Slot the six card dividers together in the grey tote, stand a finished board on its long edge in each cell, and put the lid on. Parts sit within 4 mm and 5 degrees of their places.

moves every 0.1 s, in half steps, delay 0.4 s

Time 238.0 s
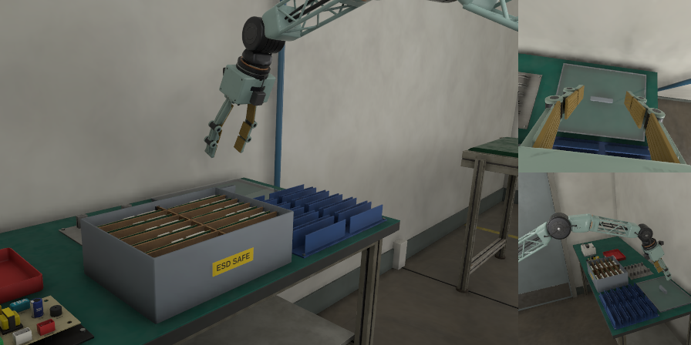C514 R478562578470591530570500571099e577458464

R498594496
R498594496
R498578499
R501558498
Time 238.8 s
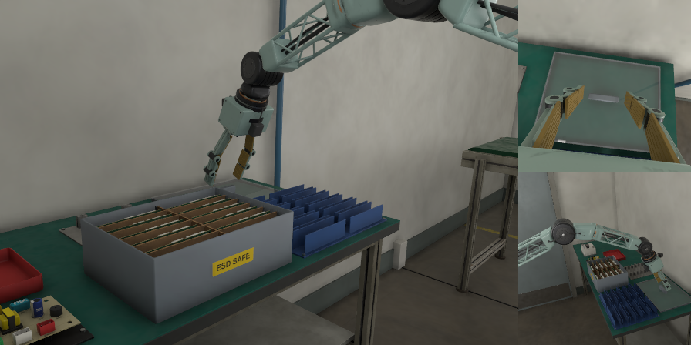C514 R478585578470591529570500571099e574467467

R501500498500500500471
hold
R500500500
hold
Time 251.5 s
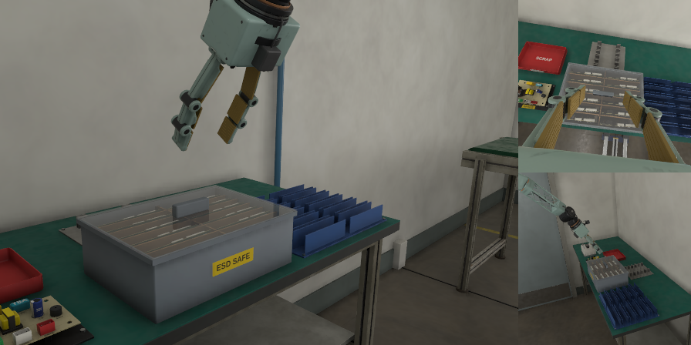C514 R478532454462585537569500572092e594387385

hold
hold
hold
hold
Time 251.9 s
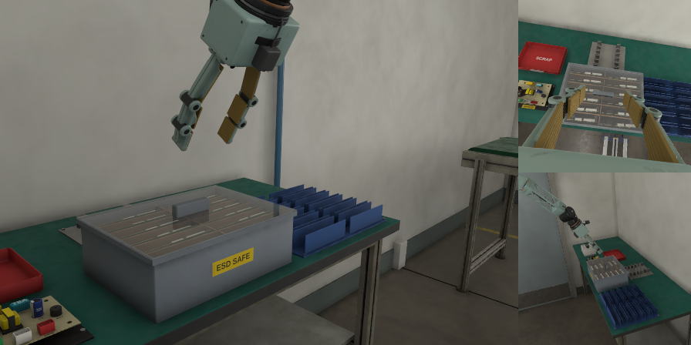C514 R478532454462585537569500572092e594387385

done
